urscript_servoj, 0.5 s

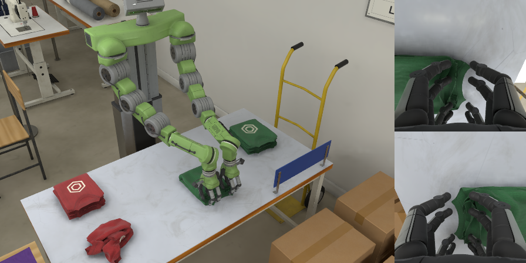R joints -15 39 15 37 145 106 -19, 649 -55 32, 6 0 -100, -100 0 -6, 33, tips 18 -25 146, 18 25 147, -18 24 146, -18 -24 147. L joints -13 38 17 36 146 107 -20, 649 66 32, 5 0 -100, 100 0 5, 34, tips 18 25 147, 18 -25 146, -18 -25 147, -18 25 147. Torso joints 730. Base. Camera 1675 -876 1322, -66 49 -57, 59 80 -1
servoj([-0.2536, 0.6876, 0.2599, 0.6381, 2.5392, 1.8514, -0.3296]) # right
rq_move(188) # right
set_thumb([0.018, -0.025, 0.146]) # right
set_index([0.018, 0.025, 0.147]) # right
set_middle([-0.018, 0.024, 0.146]) # right
set_ring([-0.018, -0.024, 0.147]) # right
servoj([-0.2318, 0.6636, 0.2942, 0.6312, 2.5417, 1.8595, -0.3577]) # left
rq_move(187) # left
set_thumb([0.018, 0.025, 0.147]) # left
set_index([0.018, -0.025, 0.146]) # left
set_middle([-0.018, -0.025, 0.147]) # left
set_ring([-0.018, 0.025, 0.147]) # left
set_torso([0.730])
set_base([0.000, 0.000, 0.0000])

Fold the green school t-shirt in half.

servoj([-0.2504, 0.7236, 0.2240, 0.6215, 2.5677, 1.7873, -0.3020]) # right
rq_move(187) # right
servoj([-0.2310, 0.6932, 0.2616, 0.6223, 2.5624, 1.7937, -0.3281]) # left
set_index([0.018, -0.025, 0.147]) # left
set_base([0.000, 0.000, 0.0001])
